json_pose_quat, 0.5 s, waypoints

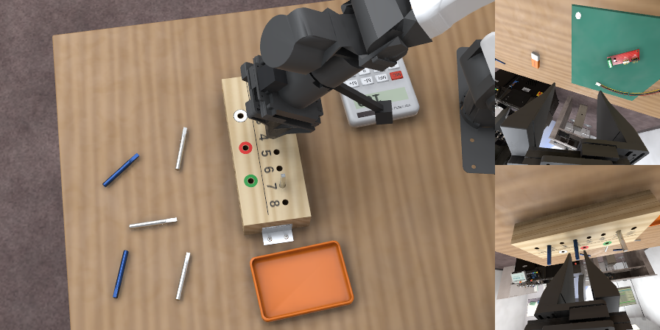R 357 -225 72, 60 11 -79, -17 98 1, 22. L 349 325 116, 41 -19 -89, -6 97 -24, 75. Camera 367 244 1045, 2 -39 -92, -100 -5 0
{"right": {"position": [0.357, -0.225, 0.072], "rotation": [0.322, -0.081, 0.943, 0.032], "gripper": 0.022}, "left": {"position": [0.349, 0.325, 0.116], "rotation": [0.208, -0.054, 0.970, -0.110], "gripper": 0.075}}

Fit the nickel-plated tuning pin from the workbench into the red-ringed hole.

{"right": {"position": [0.397, -0.241, 0.108], "rotation": [0.217, 0.102, 0.965, 0.106]}}
